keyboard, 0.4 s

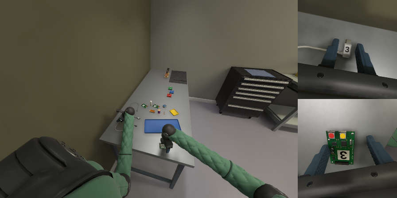R 130 767 409, 0 100 2, 22 2 -98, 72. L -308 766 690, -66 72 21, 30 0 95, 33. Camera 786, 0 59 81, 100 0 0

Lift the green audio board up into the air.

R> a4 r27 w2 e1
